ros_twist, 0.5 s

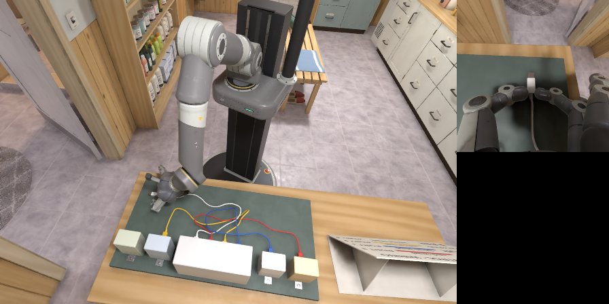R 565 -99 23, 11 -59 -80, -95 -30 9, 10, tips 0 -20 157, 30 112 167, 0 13 159, -30 111 168. Base. Camera 850 355 886, -56 -28 -78, -49 87 4

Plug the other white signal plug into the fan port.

twist: {linear: {x: 0.000, y: -0.001, z: 0.032}, angular: {x: 0.00, y: 0.00, z: 0.00}}
gripper: {position: 0.000}
thumb: {thumb_x: 0.000, thumb_y: 0.007, thumb_z: -0.004}
index: {index_x: 0.000, index_y: -0.017, index_z: 0.008}
middle: {middle_x: 0.000, middle_y: -0.007, middle_z: -0.004}
ring: {ring_x: 0.000, ring_y: 0.000, ring_z: 0.001}
cmd_vel: {linear: {x: 0.000, y: 0.000}, angular: {z: 0.000}}
